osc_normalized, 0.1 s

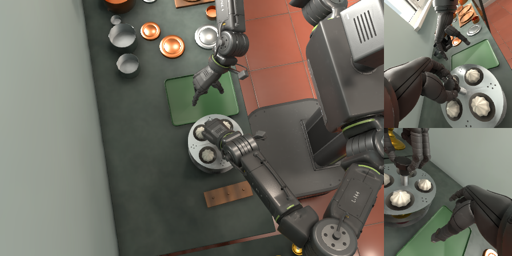R 426 -73 152, -6 25 -97, 97 24 0, 56, tips 12 -7 104, 12 86 105, 6 36 62, -9 34 55, -18 33 50. L 425 58 188, 0 0 -100, -42 91 0, 24, tips 13 -21 104, 19 -57 105, 4 -58 105, -9 -36 47, -18 -35 43. Base. Camera 561 362 1402, -5 -27 -96, -98 20 0

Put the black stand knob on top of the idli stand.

[0.000, 0.000, 0.000, 0.000, 0.000, 0.000, -0.39, 0.000, 0.000, 0.000, 0.000, 0.000, 0.000, 0.000, 0.000, 0.000, 0.000, 0.000, 0.000, 0.000, 0.000, 0.000, 0.004, 0.002, 0.003, 0.001, 0.000, 0.028, 0.76, -0.003, 0.065, 0.019, 0.004, -0.029, 0.009, 0.000, -0.028, 0.011, 0.000, 0.000, 0.000, 0.000, 0.000, 0.000, 0.000, 0.000, 0.000]
